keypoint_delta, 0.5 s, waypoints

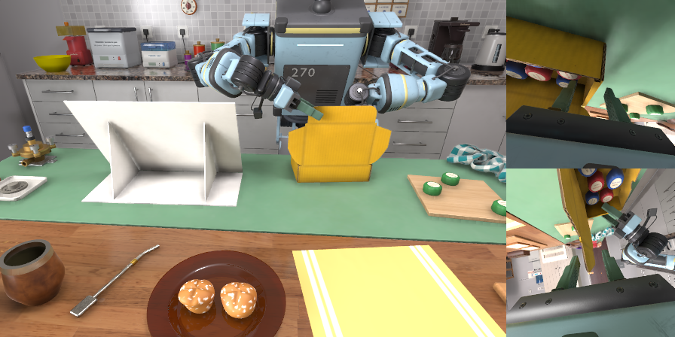R 168 226 797, 87 49 2, -2 -1 100, 42. L 345 394 874, 2 79 -62, 100 0 3, 53. Base. Camera 442, 0 44 90, 100 0 0

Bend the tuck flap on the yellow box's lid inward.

R499499501500502503500501494 L500499500495501500504501500 B501500500
